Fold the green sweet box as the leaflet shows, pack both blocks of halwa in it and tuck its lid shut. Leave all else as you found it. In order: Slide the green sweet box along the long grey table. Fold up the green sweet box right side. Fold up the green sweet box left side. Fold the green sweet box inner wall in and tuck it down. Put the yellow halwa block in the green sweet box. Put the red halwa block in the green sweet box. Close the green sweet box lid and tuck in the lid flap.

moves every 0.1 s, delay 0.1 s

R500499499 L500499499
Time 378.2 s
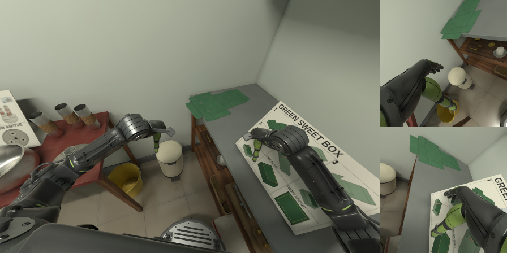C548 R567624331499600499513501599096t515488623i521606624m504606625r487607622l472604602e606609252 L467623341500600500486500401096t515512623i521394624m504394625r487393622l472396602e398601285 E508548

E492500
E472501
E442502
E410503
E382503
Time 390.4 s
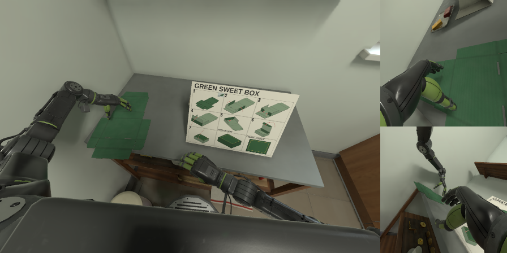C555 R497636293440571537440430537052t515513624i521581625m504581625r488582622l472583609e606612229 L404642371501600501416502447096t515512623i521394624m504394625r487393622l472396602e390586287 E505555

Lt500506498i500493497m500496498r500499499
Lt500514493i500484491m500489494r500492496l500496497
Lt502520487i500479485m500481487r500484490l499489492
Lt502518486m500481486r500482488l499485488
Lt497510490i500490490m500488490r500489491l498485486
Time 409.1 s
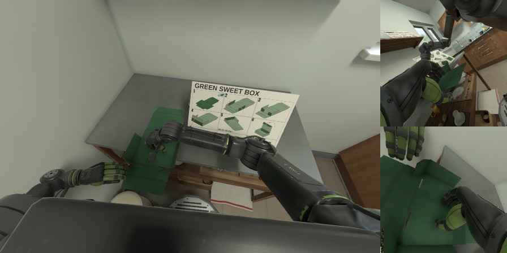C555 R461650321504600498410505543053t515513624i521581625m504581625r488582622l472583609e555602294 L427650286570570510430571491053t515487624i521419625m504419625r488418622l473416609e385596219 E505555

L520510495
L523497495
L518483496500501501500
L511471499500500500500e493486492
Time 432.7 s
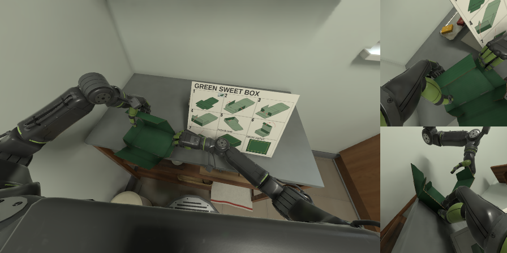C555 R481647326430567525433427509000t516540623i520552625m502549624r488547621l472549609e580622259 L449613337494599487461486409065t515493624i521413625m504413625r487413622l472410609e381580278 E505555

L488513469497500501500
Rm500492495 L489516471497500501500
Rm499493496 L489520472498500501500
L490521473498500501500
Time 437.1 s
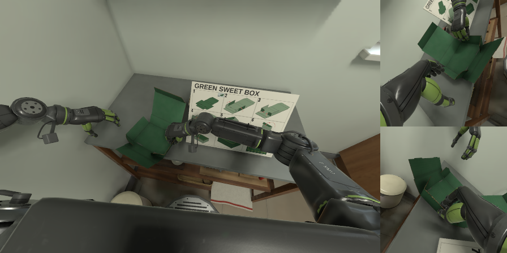C555 R479645328490599501403490522000t518540623i521552625m505549624r488544620l473549609e576593297 L412621326502599511415507448081t515501624i521405625m504405625r487405622l473407608e368536248 E505555

R495499503495499486500 L499514461504519504500
R497499505496497489500 L500514461504519504500
R499499507497495492500 L500514461504519503500
R502499508499494496500 L500514462504519503500
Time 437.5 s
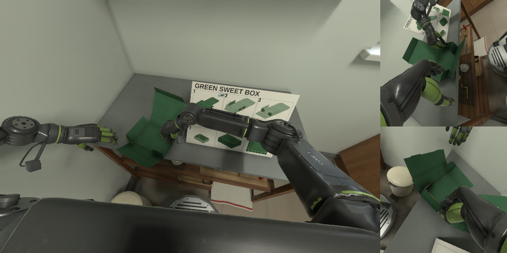C555 R478645330508599493402510519000t518540623i521552625m504548623r488544620l473549609e566588302 L411627310501599517404506474081t515501624i521405625m504405625r487405622l473407608e369533242 E505555

R503499509500492499500 L499515462504519504500
R504500509500493500500 L499514463504519504500
R503501507500494500500 L499512466504517503500
R502503504 L500507479502510502500
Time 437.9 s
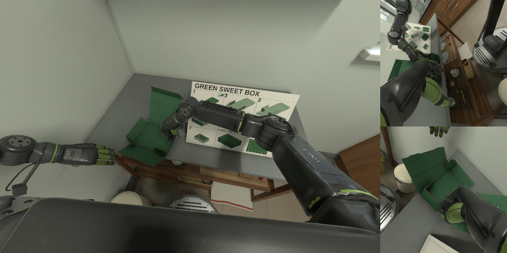C555 R479645333511599493401512510000t518540623i521552625m504548623r488544620l473549609e564587303 L410633296502597522400502499081t515501624i521405625m504405625r487405622l473407608e370532239 E505555

R502506502501498500500
R502508501t501532482m501492495r500499500
R502510501
R502510501i498476487m500493497
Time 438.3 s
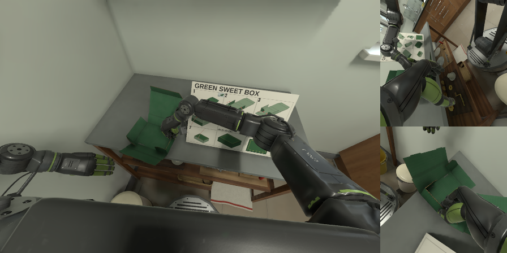C555 R478645335511599494401511506000t518540623i521552625m505548623r488544620l473549609e563587304 L410635291502597524400500508081t515501624i521405625m504405625r487405622l473407608e370531239 E505555

Rt502534481i498480490m499494497r501499500
hold
hold
hold
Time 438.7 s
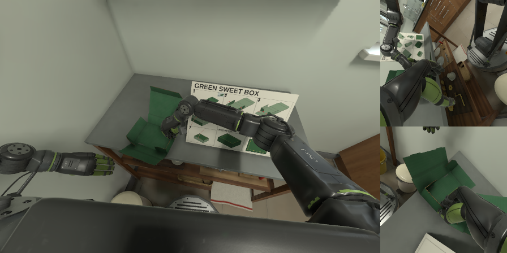C555 R478645335511599494401511506000t519540623i522552625m504547623r489543620l473549609e563587304 L410635291502597524400500508081t515501624i521405625m504405625r487405622l473407608e369531239 E505555

hold
L500500502
L500500503
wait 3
L501513507501505499500
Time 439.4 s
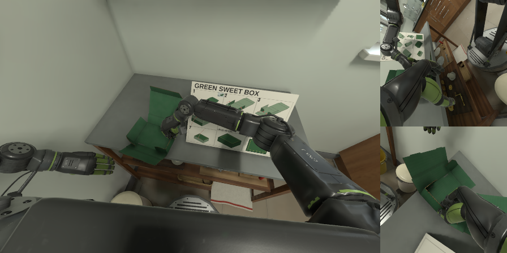C555 R478645335511599494401511506000t519540623i522552625m504547623r489543620l473549609e562587304 L410635292502597524400500508081t515501624i521405625m504405625r487405622l473407608e369532239 E505555

L501527513501509499500
R502510500 L503531515501509499500
L506526515501507500500
L509516515500505499500
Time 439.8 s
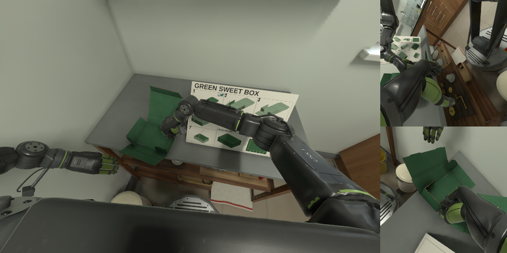C555 R478645335511599494401511506000t519540623i522552625m504547623r489543620l473549609e563587304 L410644296506597525402502517081t515501624i521405625m504405625r487405622l473407608e367541245 E505555

L509507515499503497500
L507498516498503493500
L505492517497505489500
L505489519497506487500
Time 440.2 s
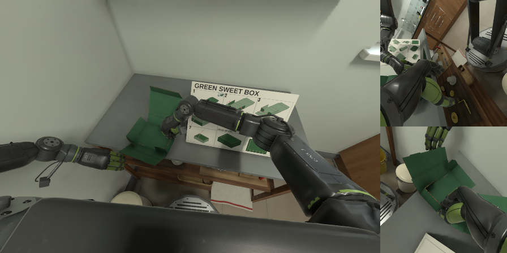C555 R478645335511599494401511506000t519540623i522552625m504547623r489543620l473549609e562587304 L414649302513596523403507523081t515501624i521405625m504405625r487405622l473407608e367550251 E505555

L505490519497506488500l500498499
L505491519496506489500l500497499
L505491519496507490500
L505493520496508491500l499496498
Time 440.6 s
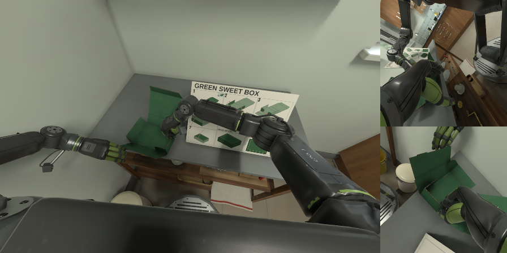C555 R478645335511599494401511506000t519540623i522552625m504547623r489543620l473549609e562587304 L416644310532593516409526531081t515501624i521405625m504405625r487405622l474407608e368558257 E505555

L506494521497508492500l498496498
L506496520497509494500
L506496520497509494500
L506496519496509495500l498496498
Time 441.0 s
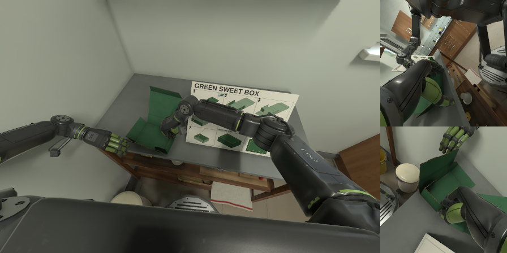C555 R478645335511599494401511506000t519540623i522552625m504547623r489543620l473549609e563587304 L419642318545589507417539541081t515501624i521405625m504405625r487405622l473405607e372568266 E505555

L506497518496509496500
L507497517497509497500l498495498
L508498516498509498500
L509499514498508499500l499496498
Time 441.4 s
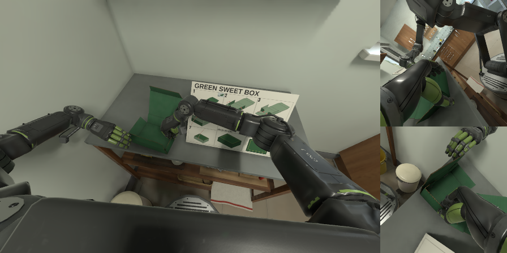C555 R478645335511599494401511506000t519540623i522552625m504547623r489543620l473549609e562587304 L422640325552586495427547549081t515501624i521405625m504405625r487405622l472404607e379577278 E505555

L510499513498507500500
L511499510499504501500l499500500
L512499507500502502500l499500500
L513499504500500503500
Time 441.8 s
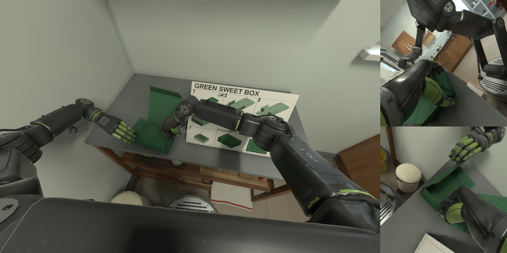C555 R478645335511599494401511506000t519540623i522552625m504547623r489543620l473549609e562587304 L426640330552585488432549555081t515501624i521405625m504405625r487405622l472402606e386580286 E505555

L515499503499499504500l499500500
L515500502499498504500
L515500501499498504500l498500500
L515501502499497506500
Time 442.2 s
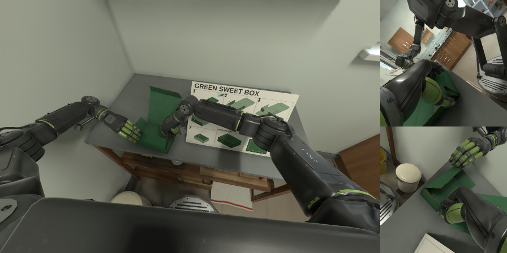C555 R478645335511599494401511506000t519540623i522552625m504547623r489543620l473549609e562587304 L431640332548587488430546555081t515501624i521405625m504405625r488405622l473403606e387580287 E505555

L514501503498496509500
L513503505497495513500
L511504507498494515500l500499499
L508502507499492516500
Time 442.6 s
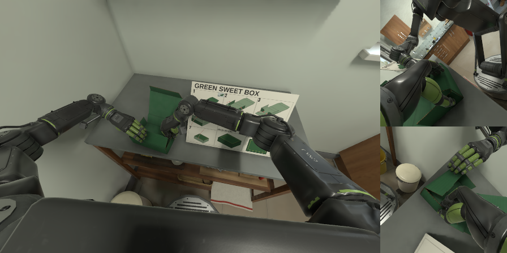C555 R478645335511599494401511506000t519540623i522552625m504548623r489543620l473549609e562587304 L437641333534593487420536549082t515502624i521405625m505405625r488404622l472405607e387579288 E505555

L503500506501490515500
L498499503503487512500m499502500l500497499
L495499500503484510500e484485485
L494499497502482507500m499503500
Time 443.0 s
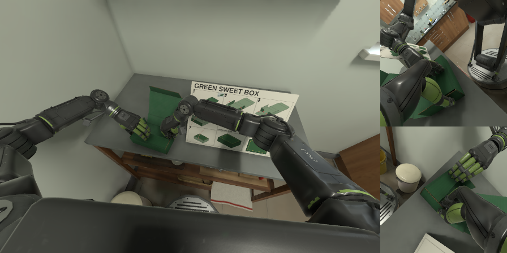C555 R478645335511599494401511506000t519540623i522552625m504548623r489543620l473549609e562587304 L437641336517598493408518535083t515502624i522403625m504403625r487404622l473406607e382574285 E505555

L495499495501482505500i499503501m499503501
L495500493501481504500i499504501
L496500493501481504500
L496500493501481504500i499504500
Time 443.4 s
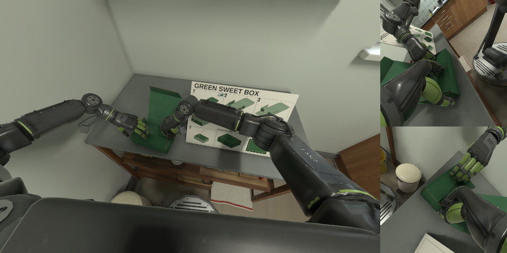C555 R478645335511599494401511506000t519540623i522552625m504548623r489543620l473549609e562587304 L435641334511599498401512512082t515501624i521403625m503405625r487404622l472404607e377570278 E505555

L497500493500480503500i500505500
L499500492500480503500
L502501492500480502500
L504501492500481502500i500503501m501499500
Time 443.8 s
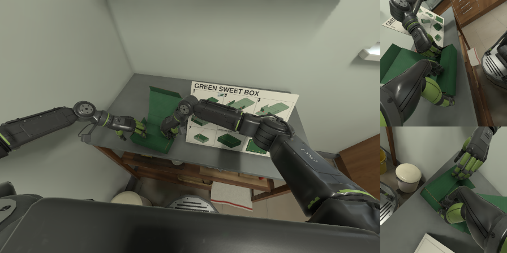C555 R478645335511599494401511506000t519540623i522552625m504548623r489543620l473549609e562587304 L434640332507600501402507483081t515501624i521405625m503406626r487404622l472404607e373566270 E505555

L504501492499482502500
L503501495499489501500
hold
L500501499i500499500
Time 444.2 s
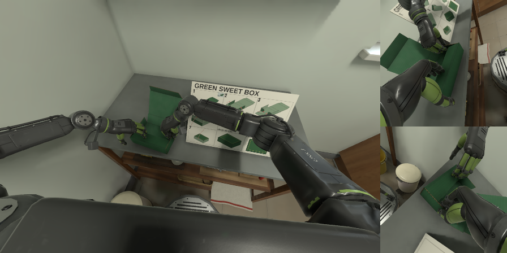C555 R478645335511599494401511506000t519540623i522552625m504548623r489543620l473549609e562587304 L436640329505600502408506460080t515501624i521408626m504406626r487404622l472404607e371562265 E505555

L500501499500500501500i500498500
hold
Li500498500
L501501499499499501500t500494500i500503499m500504499r500505500l500504502
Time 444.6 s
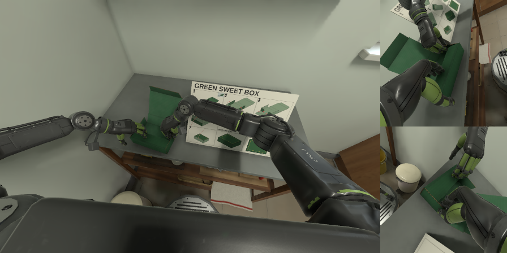C555 R478645335511599494401511506000t519540623i522552625m504548623r489543620l473549609e562587304 L436640329505600503409506460080t515501624i520407626m504406626r487404622l472404607e371562265 E505555

L505502499499492501500i501503499
L510502498499485502500t500495500i501504500m500505500r500505500l500504502
L512502497499481502500t500495500i500506500m500505500r500505500l500503501
L513501497499481501500t500495500i500507500m500505500r500505500l500504501
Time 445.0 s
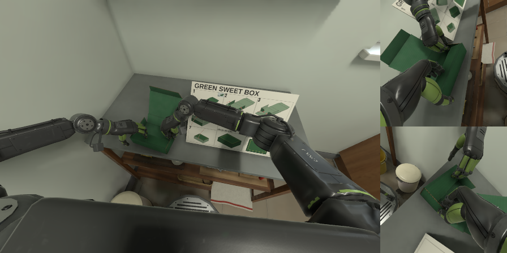C555 R478645335511599494401511506000t519540623i522552625m504548623r489543620l473549609e562587304 L438641328504600502414504450071t515496624i521409625m504410625r488409622l472408608e370562265 E505555

L513501497499481501500t500495500i500506500m500505500r500505500l500505500
L513501498499480501500t500495500i500506500m500505500r500505500l499502500
L514501499499480501500t500495500i501506500m500505500r500505500l499499499
L514501499499480501500t500496500i501505500m500505500r500505500l499497498
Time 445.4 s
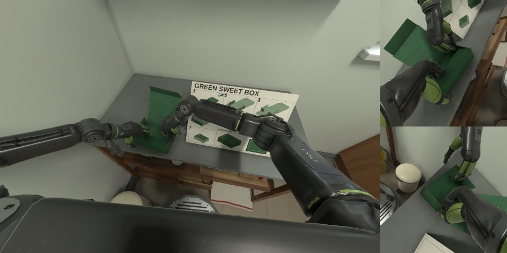C555 R478645335511599494401511506000t519540623i522552625m504548623r489543620l473549609e562587304 L443641327502600501431502427059t515490624i520417625m504416625r488416622l474417611e371564265 E505555

L513501498499480501500t500496500i500505500m500505500r500505500l499497498
L512502498499482501500t500496500i500504500m500505500r500505500l499497498
L511503498499485501500t500496500i500505500m500505500r500505500l499492498
L509503499499489501500t500496500m500505500r500505500e507510511
